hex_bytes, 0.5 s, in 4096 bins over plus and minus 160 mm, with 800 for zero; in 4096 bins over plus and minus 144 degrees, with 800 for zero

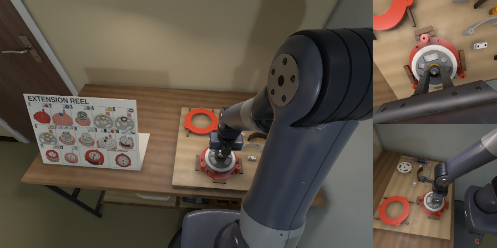R 138 629 347, 0 100 0, 100 0 -6, 29. Base. Camera 1511, 0 78 62, 100 0 0

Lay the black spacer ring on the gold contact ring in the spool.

800801860800800800FFF800800800
